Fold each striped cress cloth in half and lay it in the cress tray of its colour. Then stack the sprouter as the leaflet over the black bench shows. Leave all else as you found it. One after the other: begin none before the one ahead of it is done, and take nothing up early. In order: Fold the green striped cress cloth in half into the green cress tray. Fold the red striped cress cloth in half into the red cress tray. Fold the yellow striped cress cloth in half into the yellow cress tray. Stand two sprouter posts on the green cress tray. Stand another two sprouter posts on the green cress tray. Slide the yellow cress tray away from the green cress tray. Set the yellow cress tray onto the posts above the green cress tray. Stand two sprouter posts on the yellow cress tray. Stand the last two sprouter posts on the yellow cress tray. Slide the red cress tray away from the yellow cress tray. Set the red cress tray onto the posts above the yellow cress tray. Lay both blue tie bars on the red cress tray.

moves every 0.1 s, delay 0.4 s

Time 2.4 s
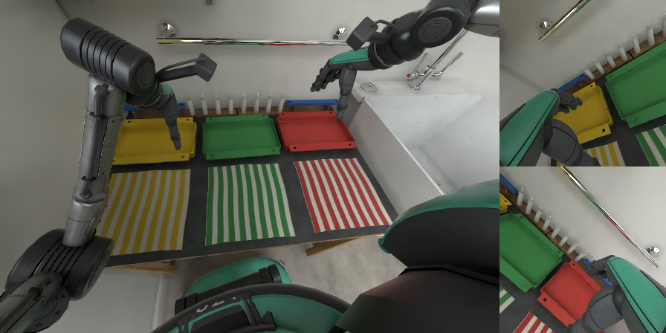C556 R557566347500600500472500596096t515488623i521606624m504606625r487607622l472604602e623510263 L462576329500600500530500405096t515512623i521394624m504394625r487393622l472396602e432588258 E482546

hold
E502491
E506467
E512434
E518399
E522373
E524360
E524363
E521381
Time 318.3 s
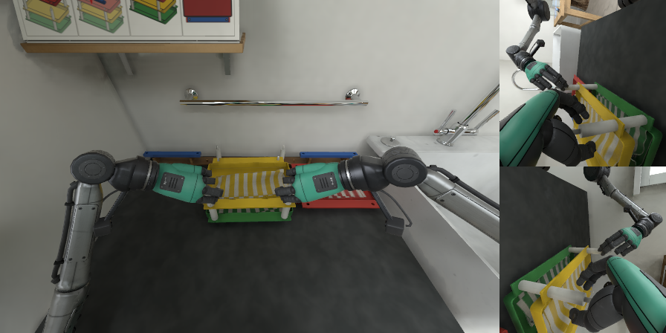C543 R531590322479575563406502467036t514521625i523572625m507572625r490540566l479539560e621570245 L475589321523576561406500535036t514478624i524428625m507428625r490460566l478461559e424606244 E500533

R500479505 L500479505
R500477510t501501500i500499500m500499500 L501477510t501500500e489486525
R500482517500501500500 L500482516499499500500t501496500i500502500m500503500r500500499e489485523
R501490521499503500500 L497489521500497500500t500499500i500501500m500501500r500500501
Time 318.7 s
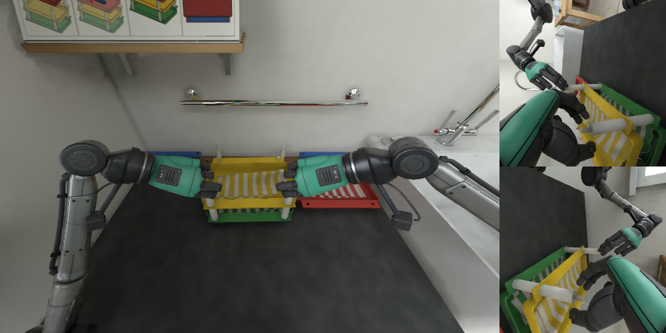C543 R531585322479575563406502467036t514521625i523572625m507572625r490540566l479539560e621569247 L475583321523576561406500535036t514478624i524428625m507428625r490460566l478461559e424604248 E500533

R505497525499505500500 L495497526500495500500t500496500i500502500m500502500r500500499
R509501528499507501500 L494502531500493500500t500501500i500499500m500499500r500500501
R512505532499508501500 L492504535500492500500i500499500
R513506535499508501500 L491505537500492500500i500499500
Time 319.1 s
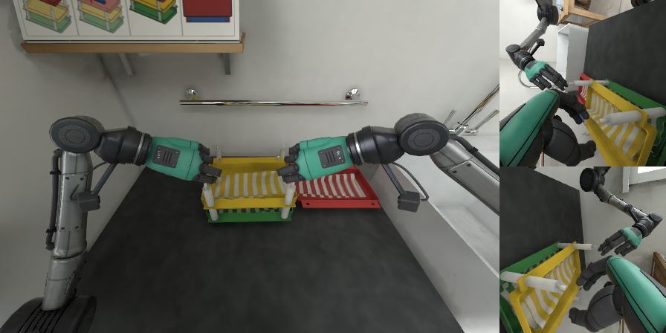C543 R531577327480575563405502468035t515522625i523571625m507572625r490540566l479539560e619569252 L475576326522576561406500534033t515477624i524429625m507429625r490460566l478461559e421600257 E500533

R513507536499508500500 L491507538500492500500
R511507535500508500500t500503499i500498500m500498500 L492508538500492501500t500499500i500502500m500502500e506494514
R507508533500507500500t500506499r500500499l500500499 L494508534500493501500t500497500i500501500r500500499e507495513
R504509531500506500500t500502500r500500499l500500499 L495509531501494500500t500499500i500501500e507495511
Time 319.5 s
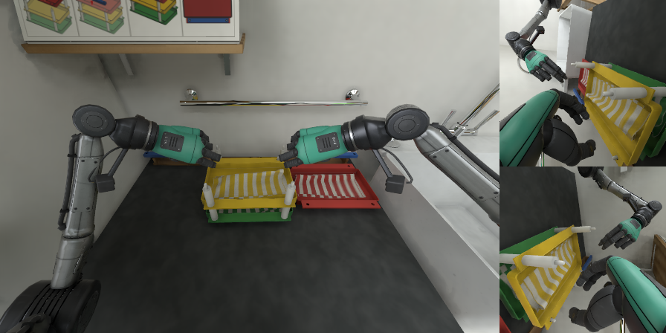C543 R535578339485576563403501477034t515522625i523571625m507571625r490540566l479539560e615570257 L472577339516576562403500525033t515477624i524429625m507429625r490460566l478461559e421597262 E500533

R502511529500505500500t500503500i500498500m500499500 L497511530501495500500t500498500i500501500m500502500
R501513529501505500500t500499500i501500500r500500501l500500501 L499513529501496500500t500501500m499500500
R500515528501504500500t500499500r500500501 L501515528501496500500
R499517528501504500500i500501500 L502517528501496500500t500501500m500499500
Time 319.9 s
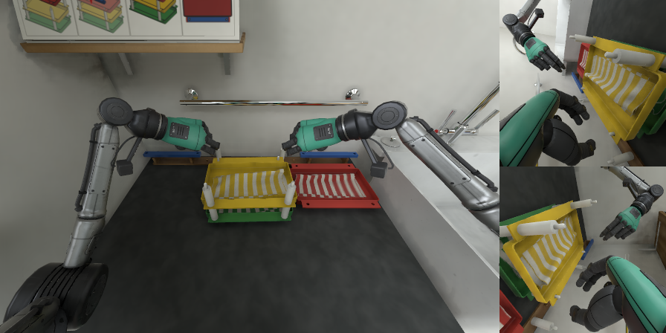C543 R540581353492577563401500487029t515525624i523569625m507570625r490540566l479539559e611572263 L469579353509577563401500515030t515475624i524430625m507430625r490460566l478461559e423594268 E500533

R499518527500504500500 L503518527500496500500
R499518526500504500500 L503519525500496500500
R499517524501504500500 L503518523501496500500
R499517522501504500500 L503518521501496500500
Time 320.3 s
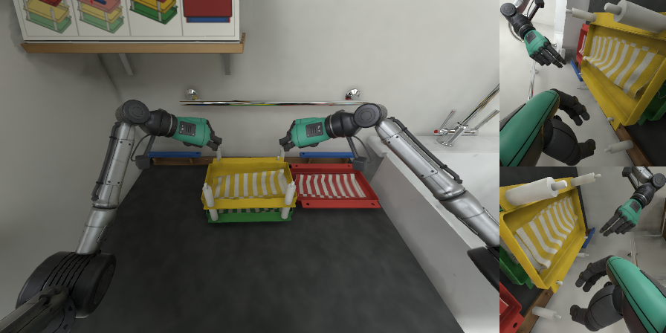C543 R540587365496577564400500493029t515525624i524569625m507569625r490540566l479539560e605574269 L468585366506577564400500509030t515476624i524431625m506431625r490460566l478461559e426592272 E500533

R499516519 L502517519501497501500
R500516517500502500500 L501516517
R500516516 L501516515500499500500
R499515515 L501515514
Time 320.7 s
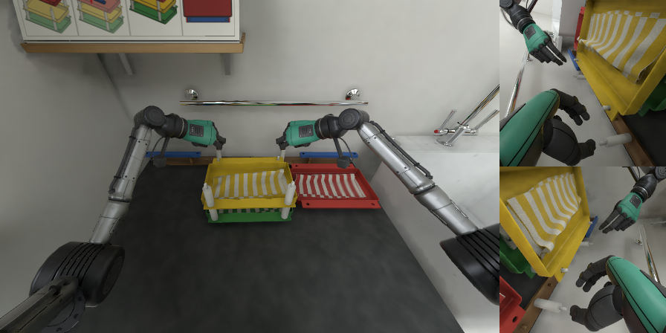C543 R540595375499577564400500498029t515525624i524569625m507569625r490540566l479539560e599575274 L469593376503577564400500504030t515476624i524431625m506431625r490460566l478461559e429590275 E500533

R499514513 L500514512
R500513511 L500513511
R500511508 L500511508
R500509506 L500509506
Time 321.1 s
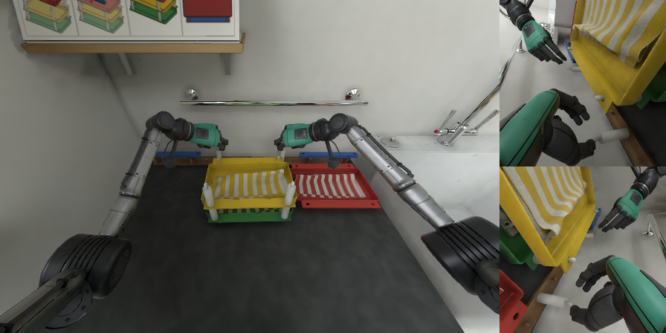C543 R540602382501577564400500501029t515525624i524569625m507569625r490540566l479539560e594576277 L470599383501577564400500501030t515476624i524431625m506431625r490460566l478461559e432588278 E500533

R500505503 L500505503
hold
hold
hold
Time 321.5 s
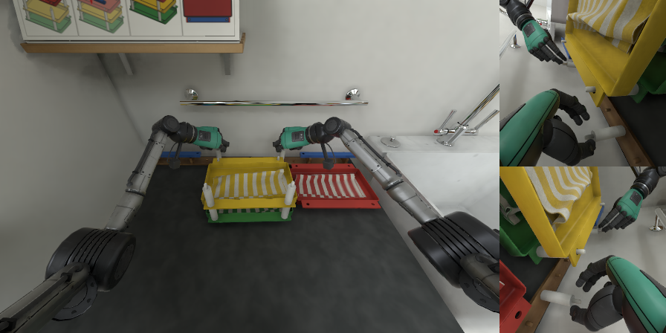C543 R540607387501577564400500501029t515525624i524569625m507569625r490540566l479539560e589576279 L470605387501577564400500501030t515476624i524431625m506431625r490460566l478461559e434586280 E500533

L499500499
R500501501 L499501500
R500503502 L499503502
R499504503 L499505504
R499506504 L499506505
R499507505 L499507506
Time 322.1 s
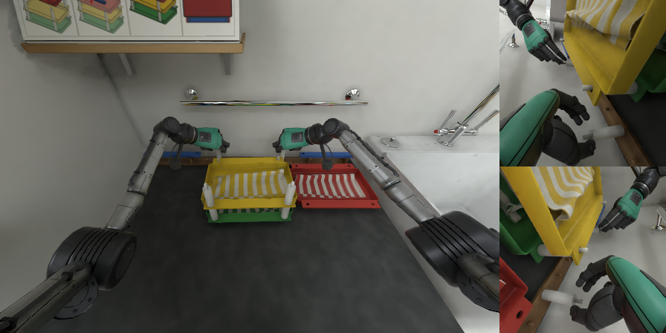C543 R540608387501577564400500501029t515525624i524569625m507569625r490540566l479539560e588577280 L470605388501577564400500501030t515476624i524431625m506431625r490460566l478461559e434586280 E500533

R499508506 L500508506e497495504
R499507506 L500508506e495494504
R500507506 L499507506e496494504
R500505505 L500504505e499495503
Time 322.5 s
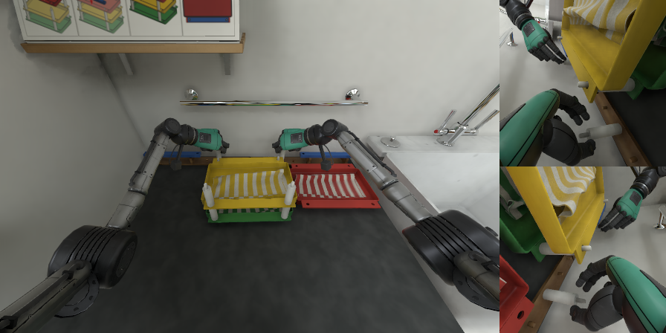C543 R540610388501577564400500501029t515525624i524569625m507569625r490540566l479539560e587577281 L469607389501577564400500501030t515476624i524431625m506431625r490460566l478461559e435585281 E500533

R500505504 L501504504
R500502503 L500502503
L501501501
hold
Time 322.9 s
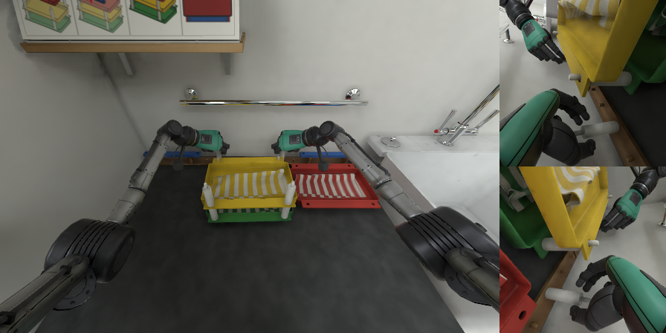C543 R540612391501577564400500501029t515525624i524569625m507569625r490540566l479539560e584576282 L469610392501577564400500501030t515476624i524431625m506431625r490460566l478461559e434583283 E500533

hold
hold
R501500500
Rt500503500i500497500m500498500 Lt500498500i500502500m500503500
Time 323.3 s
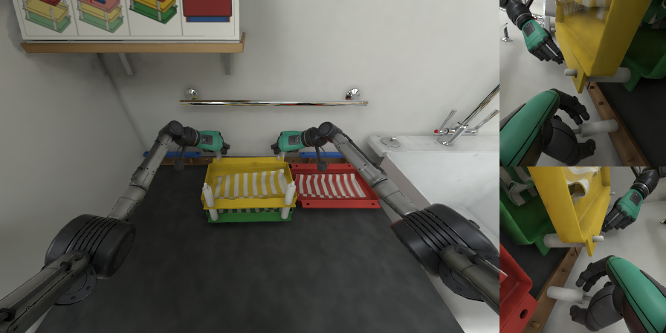C543 R540614392501577564400500501029t515525624i524569625m507569625r490540566l479539560e583576283 L469612393501577564400500501030t515476624i524431625m506431625r490460566l478461559e434582284 E500533

R501500499t500505500i500495500m500495500 Lt500496500i500504500m500505500
Ri500495500 Li500504500m500505500
Rt500504500i500495500m500495500 Lt500496500i500504500m500505500
Rt500504500i500495500m500495500 Lt500497500i500504500m500505500
Rt500504500i500495500m500495500 Lt500497500i500504500m500505500
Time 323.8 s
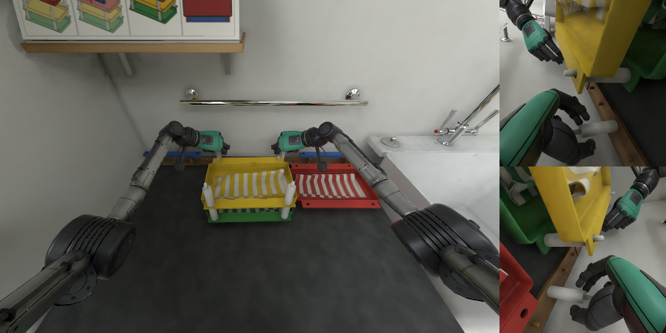C543 R540614392501577564400500501026t515526624i524568625m507568625r490540566l479539560e583576283 L470612393501577564400500501028t515475624i524432625m506432625r490460566l478461559e434582284 E500533

Rt500501500i500499500m500499500 Lt500497500i500505500m500506500
Rt500505498i500498499m500498499r500500499l500500499 Lt500501500i500505500m500500499
Rt501510497i499497498m499497498r500500497l501500497 Lt500499500i500501500m500502499
Rt501511497i499495499m499495498 Lt500494498i499501499m500503498
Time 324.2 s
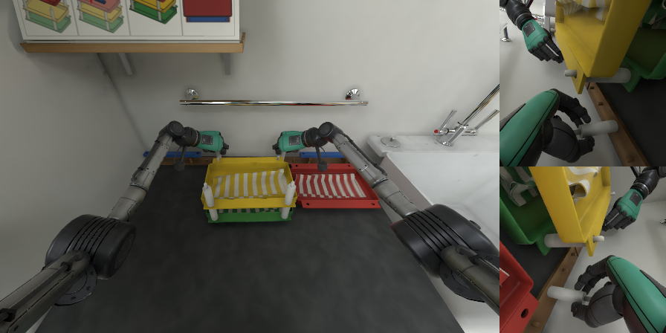C543 R540614392501577564400500501017t515530625i524562626m507562626r490540566l479539560e583576283 L470612393501577564400500501018t515471624i524437625m506438626r490460566l478461559e434582284 E500533

Ri499495499r500500497l501501497 L500500500t501489497i499502498m500506498r500500497l501500498
Rm500495498r500500497l501500497 Li499503499
Rr500500497l500500498 Lr500500497l501500497
Rr500500497l500500498 Lr500500497
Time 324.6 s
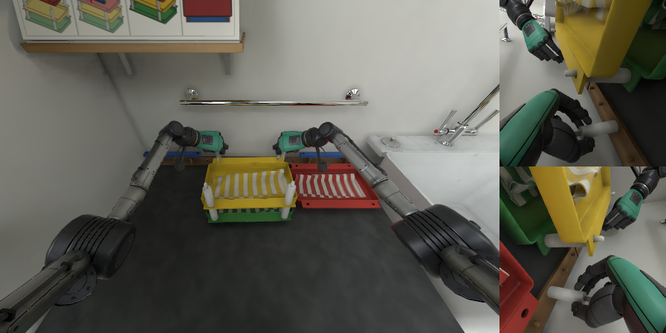C543 R540614392501577564400500501015t515531624i524561625m506562625r490540564l479539558e583576283 L470612393501577564400500501017t515472625i524440626m506440625r490460566l478461559e434582284 E500533

Li499504499r500500497l501500498
Rr500501497l500501498 Lr500500497l500500498
Lt500491498m499506498r500500497l500500498
Lt500490498l500500498
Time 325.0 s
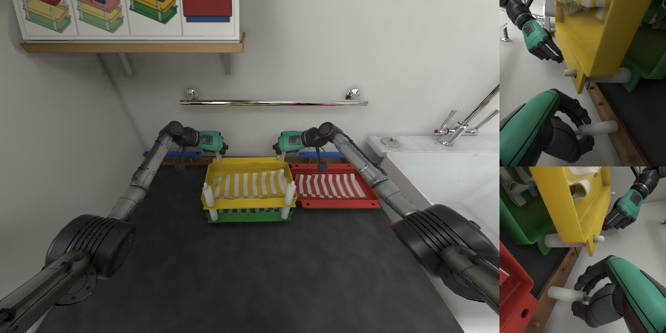C543 R540614392501577564400500501015t515531624i524561626m506562625r490540560l479539555e583576283 L470612393501577564400500501015t515470624i524439625m507440625r490460562l479461556e434582284 E500533

R500498500r499501498l500501498 L500499500r500499498l500499498
R500497500 L500497500
R500495500 L500495500
R500494500t500509497r500502499 L500493500r499499499l500499499
R500492500 L500493499
R500491499 L500492499
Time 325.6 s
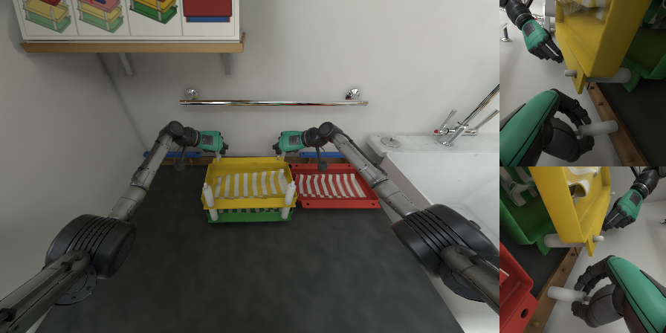C543 R540614392501577564400500501015t515531624i524561626m506562625r490541557l478541552e583576283 L470612393501577564400500501015t515470624i523440625m506440626r490460558l479460553e434582284 E500533

R501490498 L499491498r500498499l500499499
R503490496 L498489497
R506490493 L495489493
R508489488 L492488488
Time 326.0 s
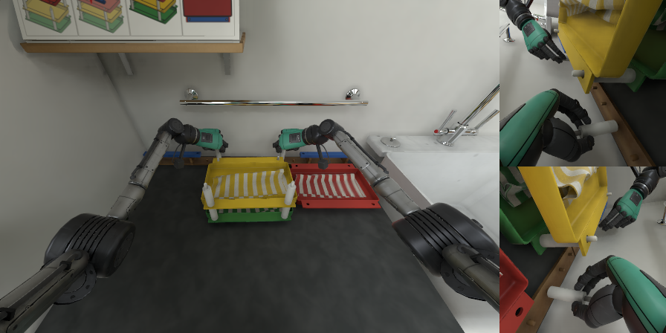C543 R540611392501577564400500501015t515531624i524561626m506562625r490543556l478541551e583575283 L470609393501577564400500501015t515470624i523440625m506440626r490459557l478459552e434581284 E500533

R509487484 L490487484
R509486482 L491486482
R508485481 L491484483
R506481482 L493481483500500500500
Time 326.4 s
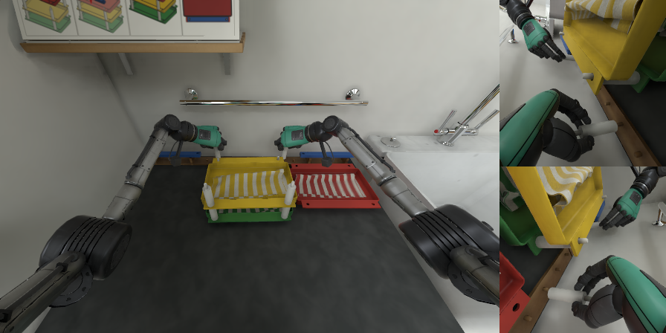C543 R542607390501577564400500501015t515531624i524561626m506562625r490543556l478541551e586575282 L468605391501577564400500501015t515470624i523439625m506440626r490457556l478458551e432582283 E500533

R505478481 L494477483
R504474480e519493490 L495474483
R504474481 L496473483
R503475485 L499475483
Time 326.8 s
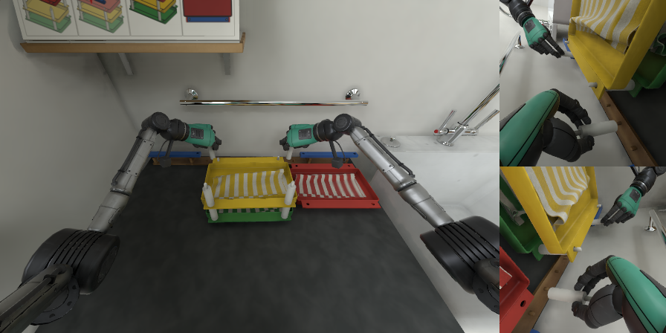C543 R545602383501576564400500501015t515531624i524561626m506562625r490543556l478541551e593576277 L464599384501577564400500501015t515470624i523439625m506440626r490457556l478458551e427585279 E500533

R498480489 L503480484
R489483491 L508483486
R481486492 L512486488
R475488492 L516489490
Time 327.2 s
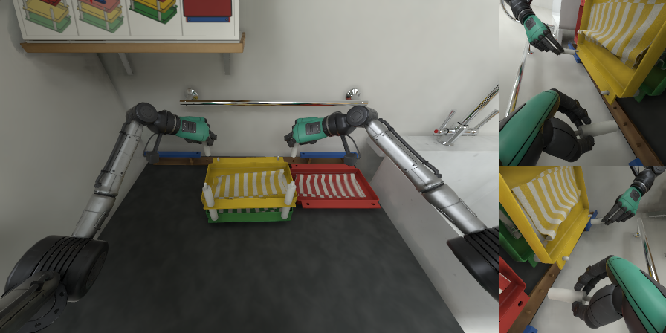C543 R547591375501576565400500501015t515531624i524561626m506562625r490543556l478541551e600574273 L463589377500576565400500501015t515470624i523439625m506440626r490457556l478458551e422586276 E500533

R475492493 L517493491
R479497494 L515496493
R485500495 L513499494
R488502496 L511502496
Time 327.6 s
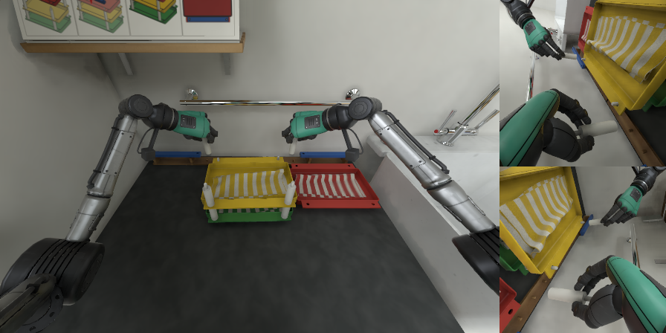C543 R542585372501577564400500501015t515531624i524561626m506562625r490543556l478541551e602572273 L466583372500577564400500501015t515470624i523439625m506440626r490457556l478458551e421586275 E500533

R491503497 L509503497
R493504498 L507504498
R496503499 L505503499
hold
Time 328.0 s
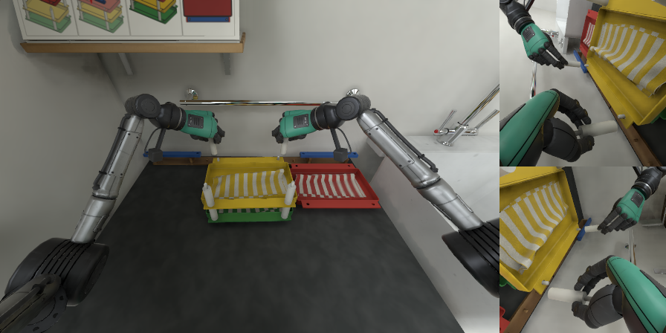C543 R534584370501577564400500501015t515531624i524561626m506562625r490543556l478541551e599573275 L472582369500577564400500501015t515470624i523439625m506440626r490457556l478458551e423587275 E500533

R500500499
hold
hold
R500500500 L500501499
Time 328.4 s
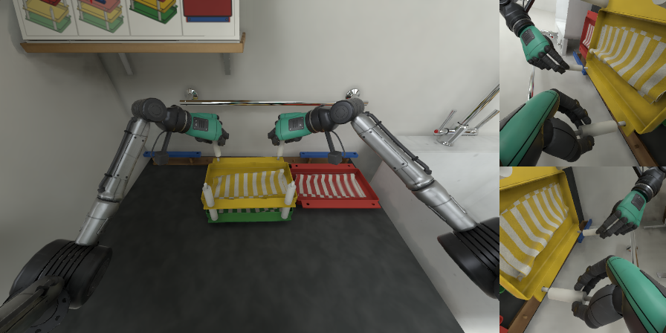C543 R531585369501577564400500501015t515531624i524561626m506562625r490543556l478541551e598574275 L475583368500577564400500501015t515470624i523439625m506440626r490457556l478458551e424588275 E500533

R499501500499500501500 L500502497500500501500
R499502499498500501500 L500503496499500502500
R499502499497500501500 L500503497499500502500
L501501498
R499500500t501509498i499494498
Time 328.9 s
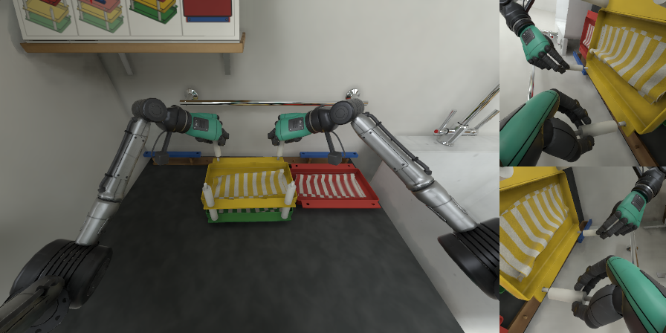C543 R531586369501577564400500501015t515531624i524561626m506562625r490543556l478541551e598574275 L475583368500577564400500501015t515470624i523439625m506440626r490457556l478458551e424588275 E500533

hold
hold
Lt499490497i500504499m500505498
R500500500 L500500500
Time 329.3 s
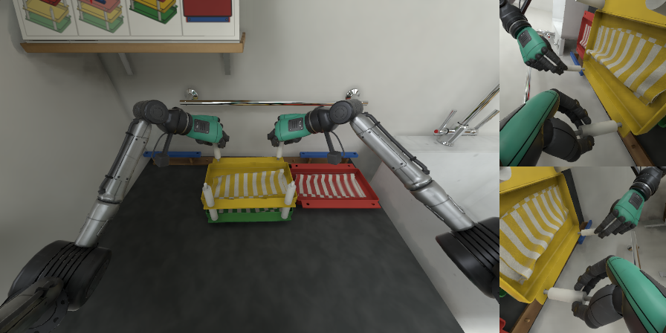C543 R531586369500579562400499501015t515531624i524561626m506562625r490543556l478541551e598574276 L475585367499577564400498501015t515470624i523439625m506440626r490457556l478458551e423588274 E500533

R500501500 L500501500
R500502499
R500503499 L500502500
R500503500 L500503500
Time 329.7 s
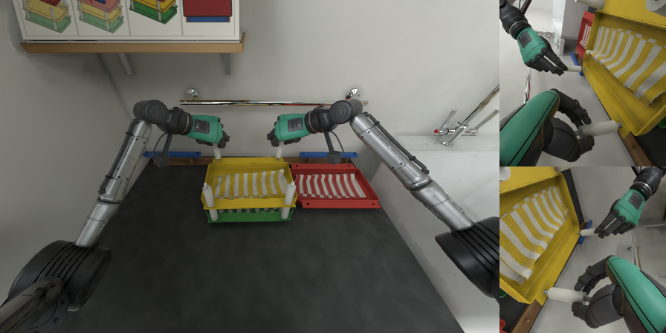C543 R531586369500579562400499501015t515531624i523560625m506562625r490543556l478541551e597574276 L475584367499577564400498501015t515470624i523440625m506440626r490457556l478458551e423588274 E500533

R500503500 L500504499
R500503500 L500503499
R500503500 L499502500
L499502500
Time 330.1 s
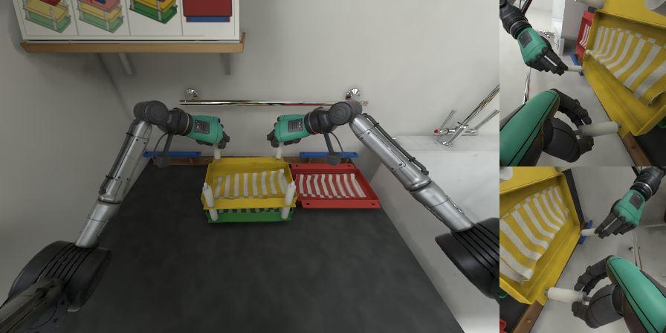C543 R531587369500579562400499501015t515531624i523560625m506562625r490543556l478541551e598574275 L475585367499577564400498501015t514470624i524440625m506440626r490457556l478458551e423588274 E500533

hold
hold
hold
R500501499 L500500500t501490498
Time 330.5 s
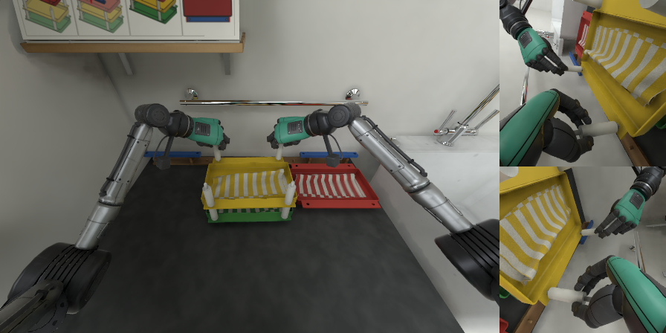C543 R531589369500579562400499501015t515531624i523560625m506562625r490543556l478541551e597575275 L475586367499577564400498501015t514470624i524440625m506440626r490457556l478458551e423589274 E500533

R500502499501500499500 L500502500
R500503499 L500503499
R500503499501500499500 L500504499
R500503499 L500503499
R499503499 L500502500
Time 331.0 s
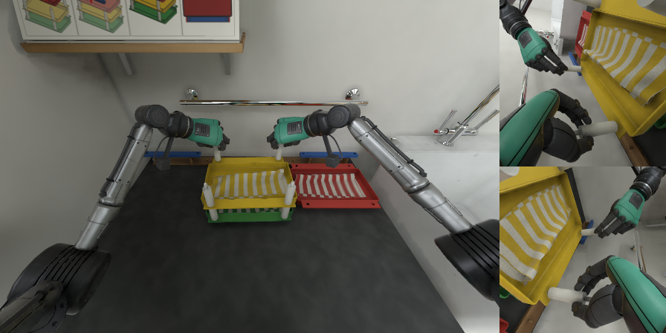C543 R530589369500579562400499501015t515531624i523560625m506562625r490543556l478541551e597575275 L475587367499577564400498501015t514470624i524440625m506440626r490457556l478458551e423589273 E500533

L500501500
L500501500500500501500
R500502500500500500500
hold
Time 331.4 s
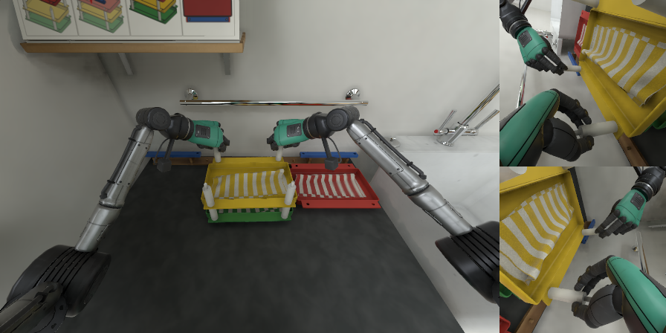C543 R531590369501578563400500501015t515531624i523560625m506562625r490543556l478541551e598575274 L475588367499577564400498501015t515470625i524440625m506440626r490457556l478458551e423590273 E500533

hold
Rt501505499i500498499m500498499 Lt501495499i500502499m500503499
Rt501500500i500500501m500499500 Lt499500500i500501500m500501500
Rt500499500i500501500m500501500 Lt500501500i500499500m500499500
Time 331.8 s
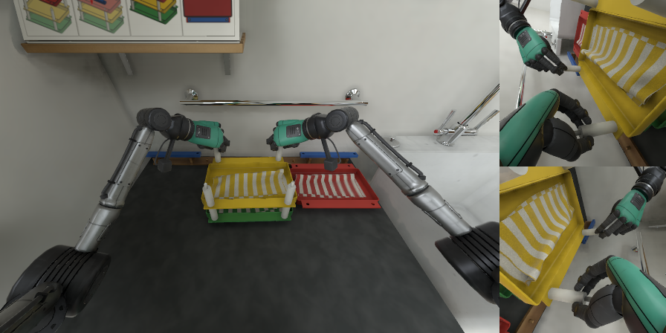C543 R530591369501578563400500501015t514531624i523560625m506562625r490543556l478541551e598576274 L475589367498577564400497501015t514470624i524440625m506440626r490457556l478458551e423590273 E500533

Rt500498500i500502500m500502500 Lt500501500i500498500m500498500
Rt500498500i500503500m500503500 Lt501502500i500497500m500497500
Rt500498500i500503500m500503500 Lt501502500i500496500m500497500
Rt501492500i500509500m500508500r500498504l500500502 Lt500507499i500491500m500491499r500501504l501502502
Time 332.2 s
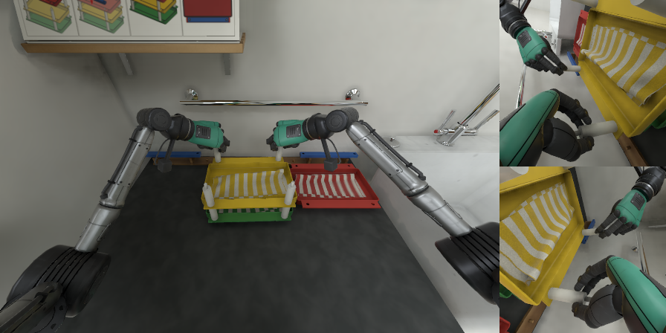C543 R530591369501577563400500501016t514530624i524561625m506562625r490543556l478541551e598576274 L475589367498577564400497501016t514471625i524440625m506440626r490457556l478458551e423590273 E500533

Rt501494500r500499503l500499503 Li500491500m500491499l500501503
R500499500r500498507l501498506 Lt500504500r500503504l501502505
Ri500503500m500502500r500500504 Lr500501505l500501503
Ri500501500r500500504l500500503 Lr500501505
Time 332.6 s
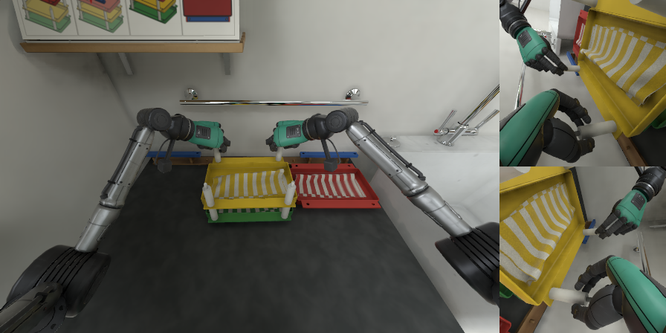C543 R530591368501578563400500501021t514528624i523564626m506565625r490543556l478541551e598576274 L475589367498577564400497501022t515473625i524437625m506437626r490457556l478458551e423590273 E500533

Rr500500502l500500502 Lt501500500r500500504l500500502
Rr500500502l500500502
Lr500500501
Rr500499501 Lr500500501l500500502
